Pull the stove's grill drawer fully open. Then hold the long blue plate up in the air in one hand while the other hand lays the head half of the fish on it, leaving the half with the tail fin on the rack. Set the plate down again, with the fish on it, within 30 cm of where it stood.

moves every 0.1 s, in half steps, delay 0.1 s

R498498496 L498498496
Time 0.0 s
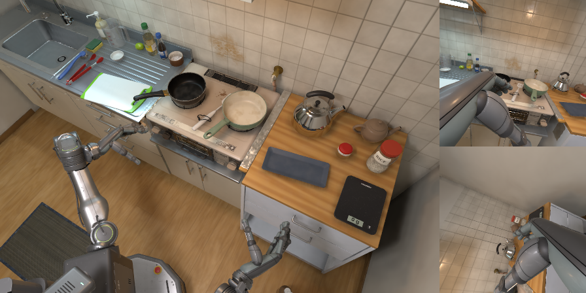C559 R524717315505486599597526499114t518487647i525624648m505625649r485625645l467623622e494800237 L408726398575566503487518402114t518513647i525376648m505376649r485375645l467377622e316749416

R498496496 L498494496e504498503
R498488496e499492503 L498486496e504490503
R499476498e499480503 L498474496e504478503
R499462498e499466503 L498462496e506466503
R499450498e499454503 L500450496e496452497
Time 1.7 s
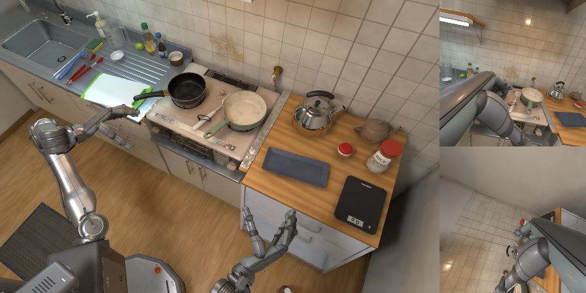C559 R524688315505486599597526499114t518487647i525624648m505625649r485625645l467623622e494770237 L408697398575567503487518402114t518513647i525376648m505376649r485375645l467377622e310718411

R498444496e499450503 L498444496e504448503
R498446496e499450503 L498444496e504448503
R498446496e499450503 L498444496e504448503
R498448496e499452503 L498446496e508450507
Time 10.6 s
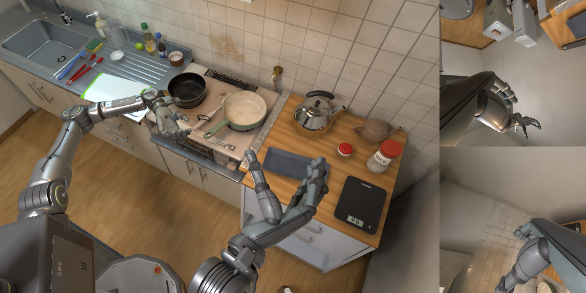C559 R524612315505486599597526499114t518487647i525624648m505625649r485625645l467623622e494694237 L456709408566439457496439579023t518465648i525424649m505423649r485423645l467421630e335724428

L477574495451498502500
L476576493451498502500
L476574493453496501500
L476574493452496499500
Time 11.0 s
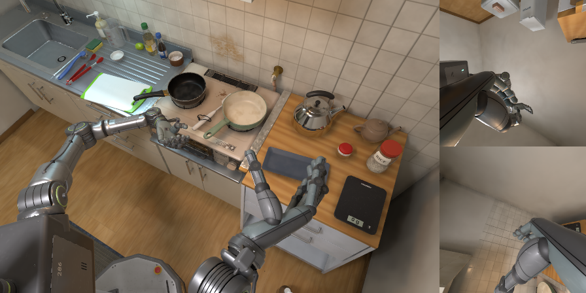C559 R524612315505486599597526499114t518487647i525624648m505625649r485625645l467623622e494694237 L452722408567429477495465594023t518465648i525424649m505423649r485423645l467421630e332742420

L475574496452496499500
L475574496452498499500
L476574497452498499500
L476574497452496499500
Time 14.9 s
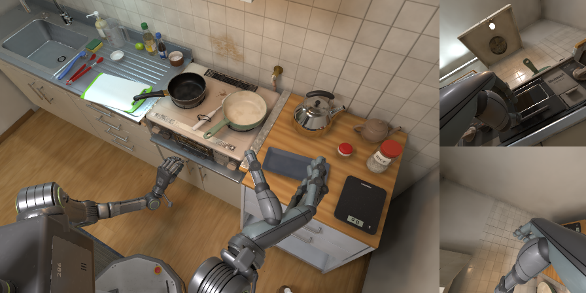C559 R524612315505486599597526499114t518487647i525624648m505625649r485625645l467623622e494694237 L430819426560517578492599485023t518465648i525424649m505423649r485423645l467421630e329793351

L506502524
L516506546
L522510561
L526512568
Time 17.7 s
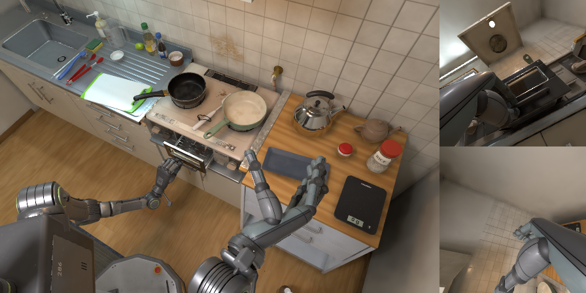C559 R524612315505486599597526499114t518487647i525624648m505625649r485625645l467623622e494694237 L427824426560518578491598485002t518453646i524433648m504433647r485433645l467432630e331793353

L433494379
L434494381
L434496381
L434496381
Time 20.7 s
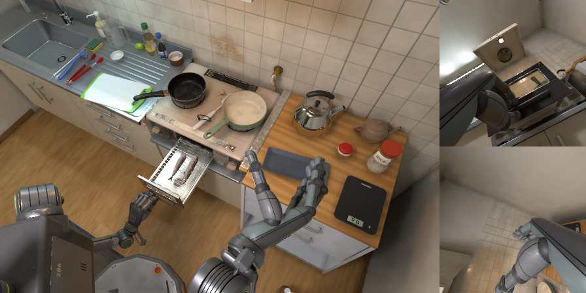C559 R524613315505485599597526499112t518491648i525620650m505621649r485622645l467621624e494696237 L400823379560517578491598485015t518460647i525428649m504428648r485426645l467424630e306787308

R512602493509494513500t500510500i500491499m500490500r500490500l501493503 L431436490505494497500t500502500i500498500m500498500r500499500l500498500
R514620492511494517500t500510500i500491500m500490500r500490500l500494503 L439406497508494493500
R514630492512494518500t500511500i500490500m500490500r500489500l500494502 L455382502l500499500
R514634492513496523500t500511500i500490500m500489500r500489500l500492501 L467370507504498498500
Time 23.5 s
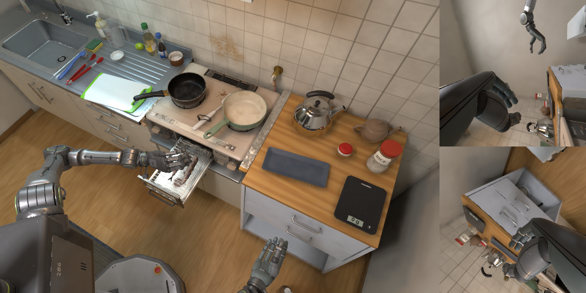C559 R543765309546472584524595518040t518527648i525584649m505585649r485585645l467588630e437783228 L452755398589522540455551573019t517463648i525426649m505425648r485425645l467422630e308754403

R508602493496508523500 L622446527516494507500
R506578494496506518500 L624448526512492509500
R504548495 L626456522508492510500
R503524496498502505500 L630464520502492512500
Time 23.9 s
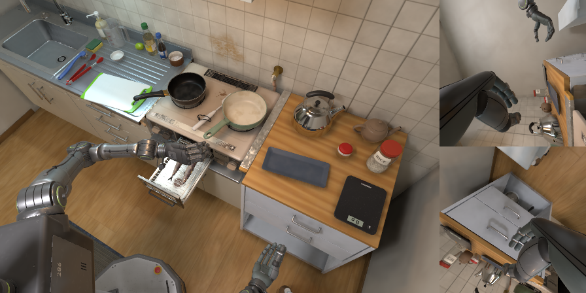C559 R545785308553481583511598515040t518527648i525584649m505585649r485585645l467588630e435784227 L476745405586523546449539577019t517463648i525426649m505425648r485425645l467422630e338760408

R500508496499500503500 L632478512497494515500
L635492505492494518500
L634510495487496523500
L632526487486500528500
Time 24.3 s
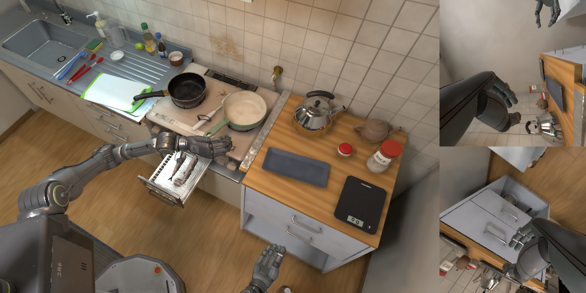C559 R545787308554483582510598514040t518527648i525584649m505585649r485585645l467588630e436784227 L495742408582529548444535575019t517463648i525426649m505425648r485425645l467422630e359764406

L625540479484504534500
R497496499 L620552473484506538500
L612558468484508541500
L605558467485508543500
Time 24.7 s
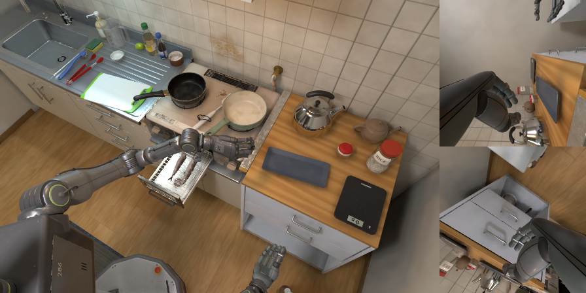C559 R545787308554483583510598514040t518527648i525584649m505585649r485585645l467588630e436784227 L517749406576548545438530572019t517463648i525426649m505425648r485425645l467422630e386765398

R499498498 L596554470485508543500
L585548472485508540500
L569538476487508535500
L550526479489506526500
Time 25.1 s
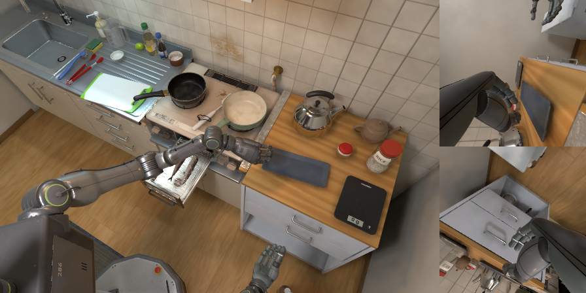C559 R545787308554483583510598514040t518527648i525584649m505585649r485585645l467588630e435784227 L534760402563568537435520573019t517463648i525426649m505425648r485425645l467422630e409759391

L529514486492504518500
L513506491
hold
hold
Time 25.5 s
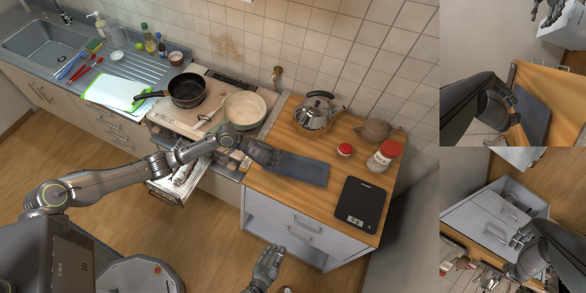C559 R545787308554483583510598514040t518527648i525584649m505585649r485585645l467588630e435784227 L540764399555578532435516574019t517463648i525426649m505425648r485425645l467422630e419753388

hold
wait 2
R498496496
hold
hold
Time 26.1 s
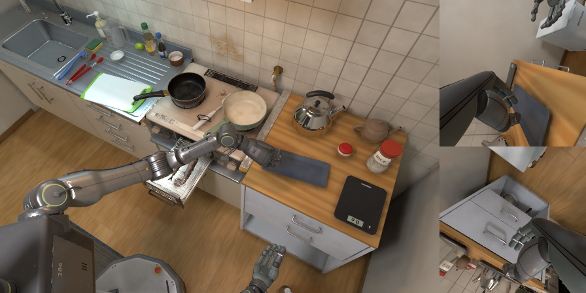C559 R545787308554483583510598514040t518527648i525584649m505585649r485585645l467588630e435784227 L540764399554578531435516574019t517463648i525426649m505425648r485425645l467422630e419753388

hold
L504512503
L510530506
L517554511
L521568513500502500500
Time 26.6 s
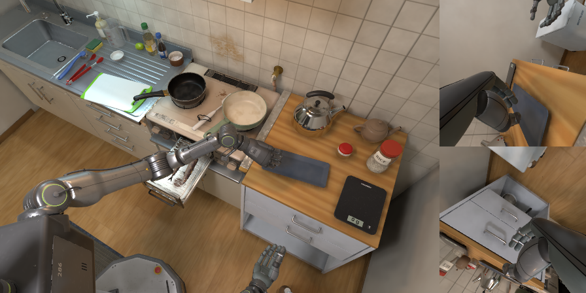C559 R545787308554483583510598514040t518527648i525584649m505585649r485585645l467588630e435784227 L541766399554578531435516574019t517463648i525426649m505425648r485425645l467422630e419753387

L517572511
L508564502
L491546480502494499500
L481528453502488499500
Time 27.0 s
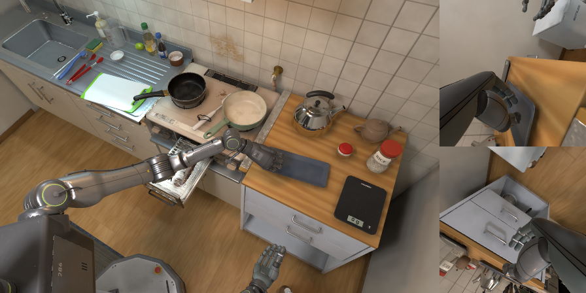C559 R545787308554483583510598514040t518527648i525584649m505585649r485585645l467588630e435784227 L544778401555578530435516575019t517463648i525426649m505425648r485425645l467422630e421754385

L484510425502484499500
L496502406500484500500
L515502398501488502500
L530502397501490502500i501497501m500500501
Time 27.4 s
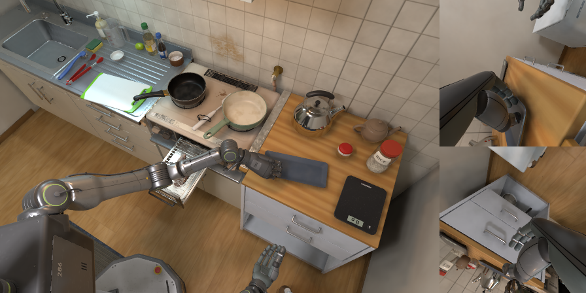C559 R545787308554483583510598514040t518527648i525584649m505585649r485585645l467588630e435784227 L542782390552578536429516569018t517463648i524428648m505425648r485425645l467422630e419763374

L542502402i501496501
R499498498 L550502404500496500500i501495501
L556500407i501494502
L560500410500498500500i501494502
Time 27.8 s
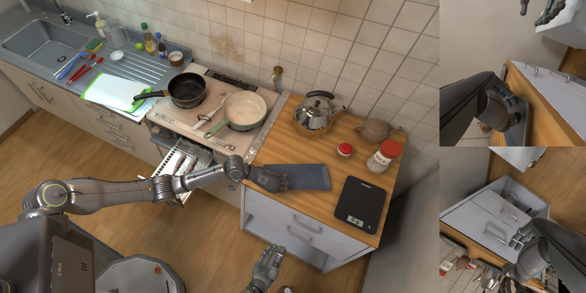C559 R545787308554483583510598514040t518527648i525584649m505585649r485585645l467588630e435784227 L548782376551578538427516566018t517463648i525428648m505425649r485425645l467422630e424764365

L563500411t501501501i501494502
L564500412i501495501
L566500416
L567500418
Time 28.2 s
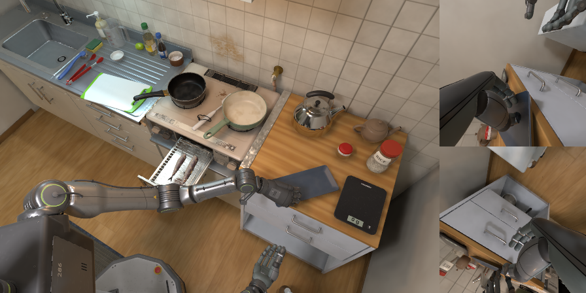C559 R545787308554483583510598514040t518527648i525584649m505585649r485585645l467588630e435784227 L559782362550578538426516565019t517463648i525425650m505425649r485425645l467422630e433760354

L568500419
L564500421
L555500433i500496501
L542498447t502501500
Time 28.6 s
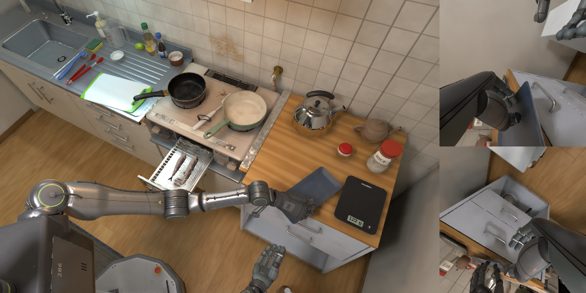C559 R545787308554483583510598514040t518527648i525584649m505585649r485585645l467588630e435784227 L572782347550578538426515565020t517463648i525425649m505425649r485425645l467422630e444749342

L524484469
L509464484
L502436495i500497500
L497414499t499500500i500500499
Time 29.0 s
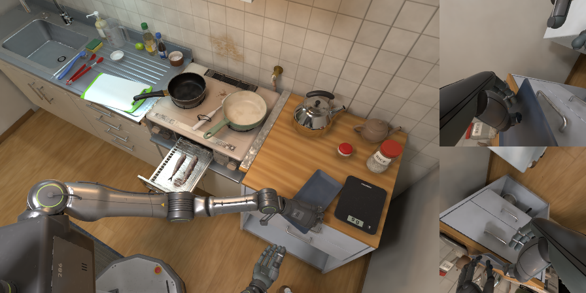C559 R545787308554483583510598514040t518527648i525584649m505585649r485585645l467588630e435784227 L576780342550578538426515566022t519464648i525423650m505425649r485425645l467422630e447745340

L498414501i500503499
L497430499
L497458499
R499498498 Li500501500
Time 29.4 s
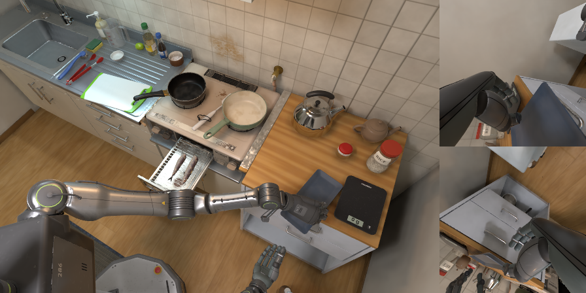C559 R545787308554483583510598515040t518527648i525584649m505585649r485585645l467588630e435784227 L576767342550578538426516566021t518464648i525424649m505425649r485425645l467422630e449742341

hold
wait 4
L496498500
hold
hold
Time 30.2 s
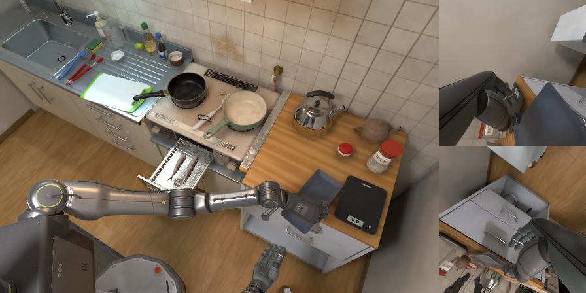C559 R545787308554483583510598514040t518527648i525584649m505585649r485585645l467588630e435784227 L576765342550578538426516566021t518464648i525425649m505425649r485425645l467422630e449742341

hold
R507498512 L484496509499502503500t500501500i500499500m500498500r500498500l500499500
R520498528 L470494524496506505500t500504500i500495500m500495500r500495500l500495500
R539498550500498500500 L445490546493514508500t500508500i500492500m500492500r500492500l500492500
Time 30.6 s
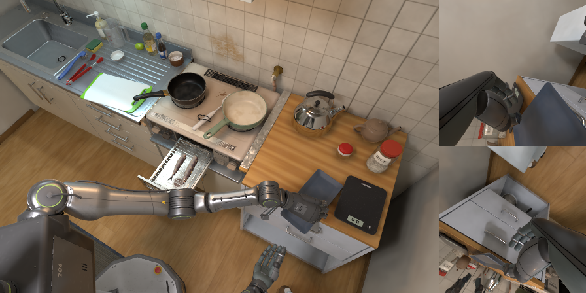C559 R546787308554482583510598515040t518527648i525584649m505585649r485585645l467588630e436784227 L575765343550578538426515566022t518464648i525425649m505424649r485424645l467422630e449742342

R553500567 L425490567492520511500t500510500i500490500m500490500r500490500l500490500
R563500577500498500500 L408488582490526515500
R568498581500498500500 L400490592488528516500l500496500
R566498578 L397490595485530518500
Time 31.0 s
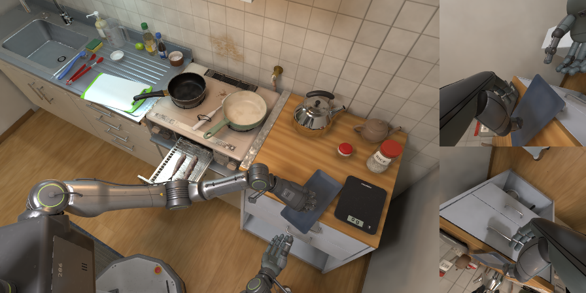C559 R555787320552482583510598515040t518527648i525584649m505585649r485585645l467588630e445777233 L563764353549583528434514574043t518474648i525414649m505414649r485413645l467411630e443747353

R565498572498498501500 L399492594484528516500
R557498562 L396494594482528517500
R552496553t500502500i500498500m500499500r500498500l500499500 L394494593481528515500
R541496541t500506500i500495500m500495500r500495500l500496500 L390494590480528513500
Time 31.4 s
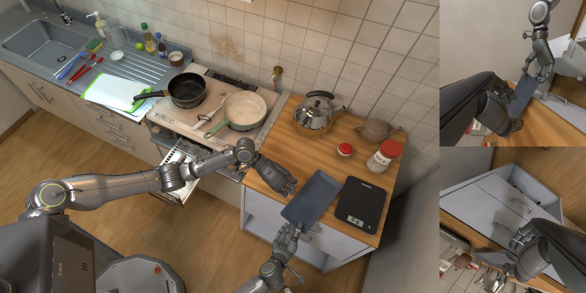C559 R566788332551482584510598516040t518527648i525584649m505584649r485585645l467588630e460762241 L546763369544589513445516582044t518475648i525414649m505413649r485413645l467410630e435748372

R529496528i500494500r500495500l500495500 L386494588479524512500
R516496512t500506500i500494500m500495500r500495500l500495500 L382496581479518512500
R505496502t500505500i500494500m500495500r500495500l500495500 L378496572478512510500
Rt500505500i500494500m500495500r500495500l500495500 L374498562482504508500
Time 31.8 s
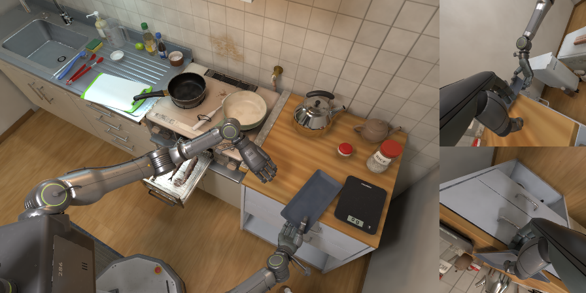C559 R572788338551482584510598515026t518534648i525577649m505579649r485579645l467582630e469748247 L527763383539592496455522587044t518475648i525414649m505413649r485413645l467410630e423747390

Rt500505500i500494500m500495500r500495500l500495500 L370502553486496508500
Rt500505500i500494500m500495500r500495500l500495500 L369512545493488508500
Rt500502500i500494500m500495500r500495500l500495500 L368520538499480510500
Rt500499500i500494500m500495500r500495500l500495500 L369532531504474511500
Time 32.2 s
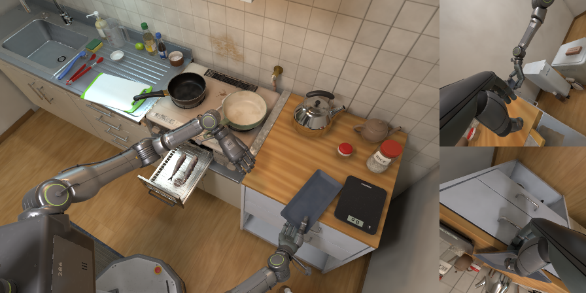C559 R572788338552483584509598515014t518539648i525570650m505572649r485572645l467576630e470746248 L505764392536593491452527583044t518475648i525414649m505413649r485413645l467410630e404750403

Ri500494500m500495500r500495500l500495500 L373542526510470510500
Ri500498500m500495500r500495500l500495500 L376550523514470508500
Ri500499499m500495500r500495500l500494500 L377552522516468507500
Rm500495500r500495500l500494500 L376552523518466508500
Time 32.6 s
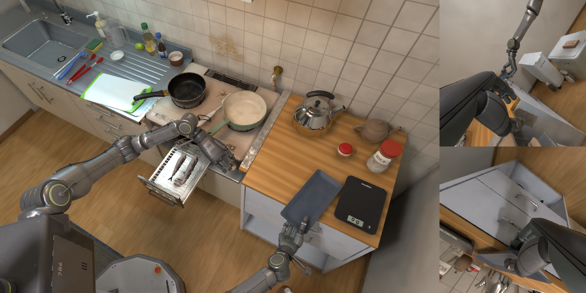C559 R572788338552483584509599515011t518537649i525566650m505566649r485566645l467569630e470746248 L483772398532595503437519575044t518475648i525414649m505413649r485413645l467410630e378755411

Rt500507498i500494498m500499499r500494500l500493500 L377552525520466507500
Rt501518495i499489497m500497498r500497499 L378550526522466506500
R494490497t502527491i499484495m500494496r501495498 L379548530522464506500
R493480495499500498500t502525491i499483493m500492496r501493497 L383544532519464506500
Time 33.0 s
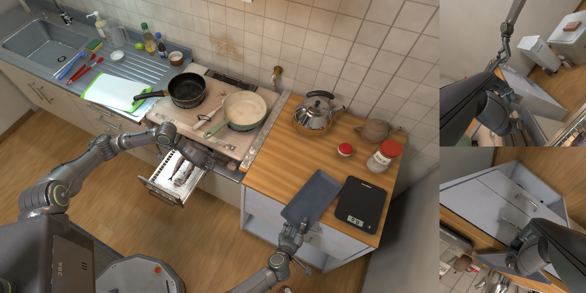C559 R572788338551483584509599514003t518544647i525564650m505565649r485563646l467562630e470746248 L462781403525595520422508562044t518475648i525414649m505413649r485413645l467410630e353755414

R490466494498500496500i498481492m501491495r501493497l501499500 L391540535517466506500
R487444489495500496500l501498500 L412530530514474504500
R482428485493500492500 L436520524511480503500
R478416480492498490500 L461510512
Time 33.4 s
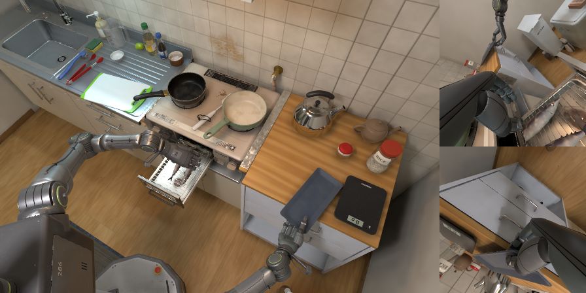C559 R571783337551486585510599511001t518545647i523564650m505564648r485562645l467560630e468750246 L445788410518593533411501546044t518475648i525414649m505413649r485413645l467410630e332750415

R472414479492492490500
R461420478496480493500
R449430478500470496500 L499498498
R445444478503466496500
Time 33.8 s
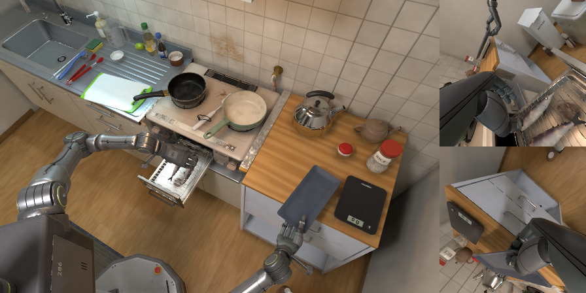C559 R566770334545489588513599505001t518545647i523564650m505563648r485561645l468560630e464757243 L441789411516592535410499543044t518475648i525414649m505413649r485413645l467410630e327749415

R447454479503466496500
R456466486504472498500
R466472489504478498500
R478484494504486500500
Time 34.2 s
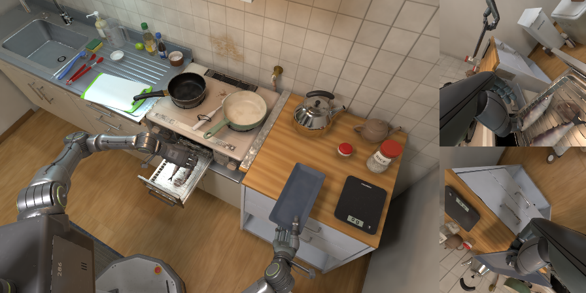C559 R557763331529490595512599507001t518545647i523564650m505563648r485561645l468560630e464760238 L442789411516592535410499543044t518475648i525414649m505413649r485413645l467410630e327749415

hold
R495494498
R497494499504498498500
Rt502521492i501480492m500493497
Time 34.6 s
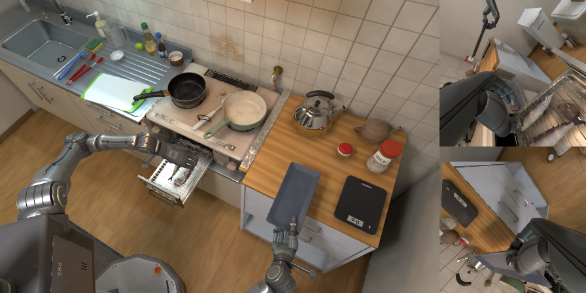C559 R555762331525489596512599508001t518545647i523564650m505563648r485561645l468560630e464760236 L442789411516592535410499543044t518475648i525414649m505413649r485413645l467410630e328749415

hold
R498496496506500499500
hold
hold
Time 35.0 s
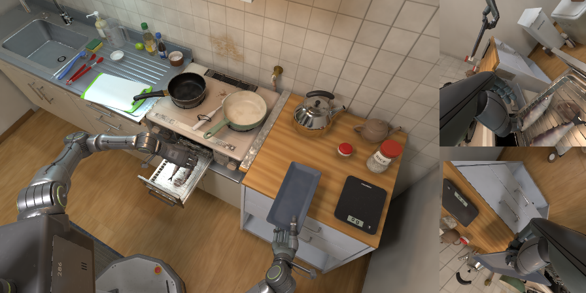C559 R555762331525488596512599509001t519545647i527563650m505563648r485561645l468560630e465760236 L442789411516592535410499543044t518475648i525414649m505413649r485413645l467410630e328749415

hold
L500510504
L505526513503498501500
L510550526
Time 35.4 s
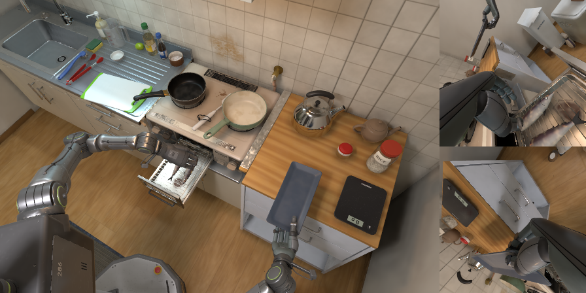C559 R555762331525488596512599509001t519545647i527563650m505563648r485561645l468560630e464760236 L442790412516592535410499543044t518475648i525414649m505413649r485413645l467410630e328749415

L516566533500496500500
L515574535
R497494499 L514572529t500497500i500501500m500503500r500502500l500502500
L508560518t500495499m500501499r500503500l500503500
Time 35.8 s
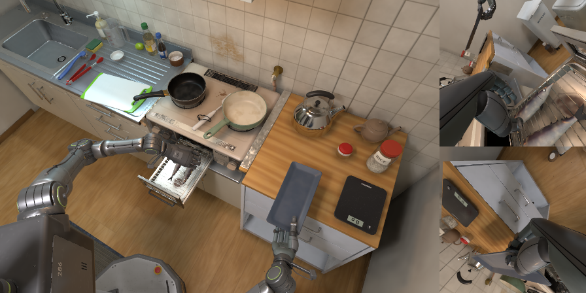C559 R555762331525488596512599509001t519545647i527563650m505563648r485561645l468560630e464760236 L444801418515592535409499541044t518475648i525414649m505413649r485413645l467410630e330757410

Rr501494497 L503548510t500491498i500503499m500502499
L501540502t500499500i500502500m500501500
L499534498t500499500
L498522496t500496500i500502500m500502500
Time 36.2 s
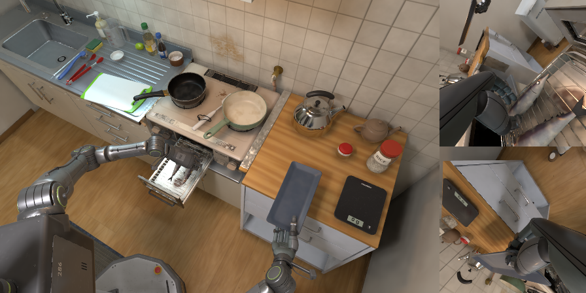C559 R555762331525488596512599509001t519545647i527563650m505563648r485561645l468560630e464760236 L445810420515592535409499541036t518469647i525416649m505416649r485416645l467413630e331763405

Lt500503500i499500500m500501500
hold
Lt500505501i500499501
hold
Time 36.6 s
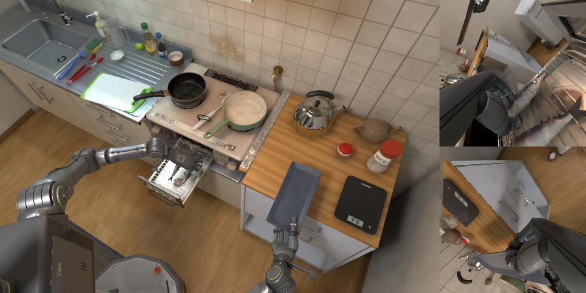C559 R555762331525488596512599509001t519545647i527563650m505563648r485561645l468560630e464760236 L445812419516592535409499542037t518472648i524417649m505417649r485416645l467413630e331765403

Lt500497500i501502500m500503500r500504500l500503500
Lt500494500i501505500m500505500r500505500l500505500
Lt500494500m500505500r500505500l500505500
Lt500499500i500499500m500502500r500505500l500505500
